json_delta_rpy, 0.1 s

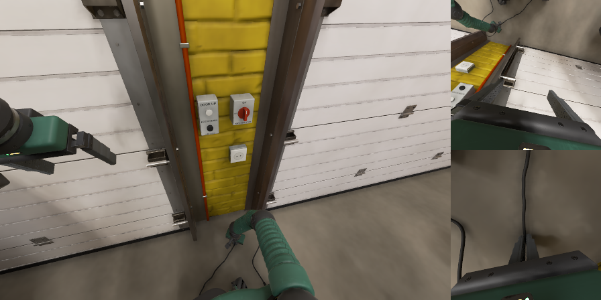R 467 -313 20, 7 -8 -99, 78 63 0, 6. L 479 109 942, 48 -13 -87, 26 97 0, 110. Base. Head -29 40. Camera 107 -42 1194, 67 -37 -65, -48 -88 0

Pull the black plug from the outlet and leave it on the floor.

{"right": {"position": {"x": 8.5, "y": 3.6, "z": 0.9}, "rotation": {"roll": -0.7, "pitch": -1.2, "yaw": 0.8}, "grip": 0.00}}
